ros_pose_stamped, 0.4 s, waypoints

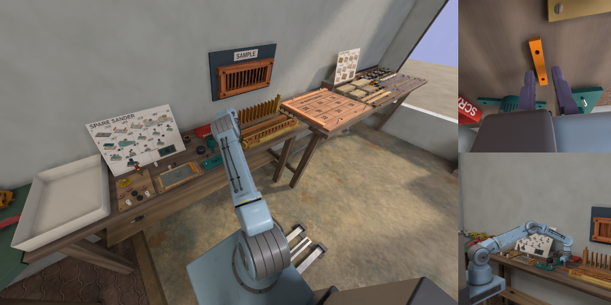R 679 -279 23, 0 0 -100, -100 -8 0, 23. Base. Camera 10 141 688, 61 -38 -70, -53 -85 0
pose: {position: {x: 0.6793, y: -0.2795, z: 0.0230}, orientation: {x: 0.733, y: -0.680, z: -0.003, w: 0.000}}
gripper: {position: 0.0227}
base: {forward: 0.0000, left: 0.0000, turn_left: 0.000}

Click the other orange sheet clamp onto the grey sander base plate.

pose: {position: {x: 0.6785, y: -0.2805, z: 0.0052}, orientation: {x: 0.731, y: -0.682, z: -0.001, w: -0.001}}
base: {forward: 0.0000, left: 0.0002, turn_left: 0.000}
